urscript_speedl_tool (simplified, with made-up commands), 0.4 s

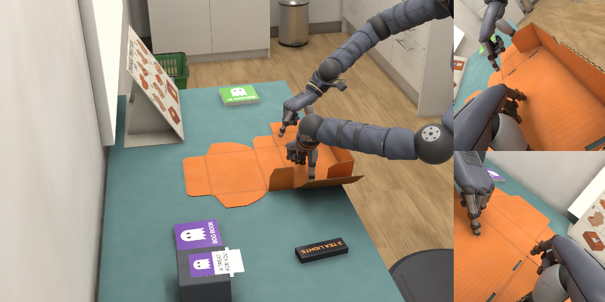R 178 918 1696, -13 97 -21, -90 -20 -38, 62, tips 15 -6 124, 15 98 126, 6 44 74, -10 40 66, -21 39 60. L 189 939 1500, -1 100 -1, 13 -1 -99, 72, tips 16 12 123, 16 -107 123, 6 -44 74, -10 -41 66, -22 -39 60. Base. Camera 952, -2 50 87, 100 4 0

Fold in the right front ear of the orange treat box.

right: speedl(in_tool([0.120, 0.042, 0.038, 0.30, -0.01, 0.05]), a=5)
right: rq_move(96)
right: set_thumb([-0.001, 0.003, 0.001])
right: set_index([0.000, 0.000, 0.000])
right: set_middle([0.000, 0.000, 0.000])
right: set_ring([0.000, 0.000, 0.000])
right: set_little([0.000, 0.000, 0.000])
left: speedl(in_tool([0.000, 0.000, 0.000, 0.00, 0.00, 0.00]), a=5)
left: rq_move(100)
left: set_thumb([-0.002, -0.001, -0.002])
left: set_index([0.000, 0.003, 0.000])
left: set_middle([0.000, 0.000, 0.000])
left: set_ring([0.000, 0.000, 0.000])
left: set_little([0.000, 0.000, 0.000])
set_base([0.000, 0.000, 0.000])
